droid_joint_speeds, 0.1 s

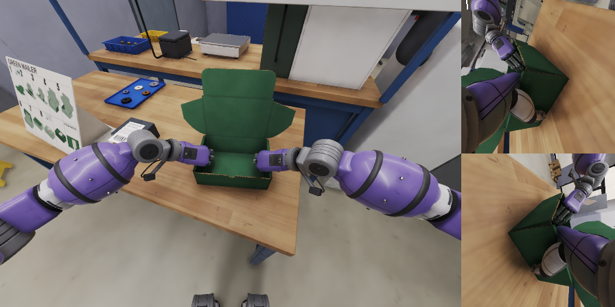R joints 68 56 -62 117 53 -41 -42, 498 -123 24, 57 -6 -82, 5 100 -4, 5, tips 15 33 124, 21 54 125, 4 53 125, -12 52 122. L joints 66 48 -53 108 69 -46 -67, 520 100 27, 58 -6 -81, 14 99 3, 7, tips 15 -33 125, 21 -56 125, 4 -55 126, -13 -54 122. Torso joints 402. Base. Head 0 50. Camera 173 0 477, 64 0 -77, 0 -100 0

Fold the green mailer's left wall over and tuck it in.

[-0.37, 0.12, 0.22, 0.32, -0.72, -0.17, 0.80, 1.00, 0.000, 0.000, 0.000, 0.000, 0.000, 0.000, 0.000, 0.000, 0.000, 0.000, 0.000, 0.000, 0.23, -0.28, -0.09, -0.37, 0.44, -0.19, -0.64, 1.00, 0.000, -0.048, -0.012, -0.001, 0.025, 0.002, 0.000, 0.016, 0.002, 0.002, 0.011, -0.008, 0.000, 0.000, 0.000, 0.00, 0.00, 0.00]
